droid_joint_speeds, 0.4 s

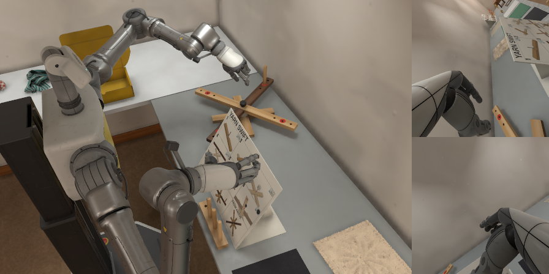R joints 12 63 55 129 -95 91 -93, 422 -369 456, 53 73 -43, 81 -59 0, 104, tips 9 -10 133, 25 112 135, 7 113 135, -11 113 131. L joints 83 68 -70 119 73 -44 6, 676 135 300, 40 3 -92, -39 91 -14, 24, tips 14 -23 134, 16 -79 135, 7 -47 80, -11 -43 71. Torso joints 686. Base. Camera 183 -953 1125, 21 70 -69, 94 -34 -6

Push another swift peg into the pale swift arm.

[0.00, 0.00, 0.00, 0.00, 0.00, 0.00, 0.00, 0.00, 0.000, 0.000, 0.000, 0.000, 0.000, 0.000, 0.000, 0.000, 0.000, 0.000, 0.000, 0.000, 0.11, -0.11, 0.11, 0.37, -0.03, -0.11, 0.26, 0.77, 0.000, 0.000, 0.000, 0.000, 0.000, 0.000, 0.000, 0.000, 0.000, 0.000, 0.000, 0.000, 0.000, 0.000, 0.000, 0.000]
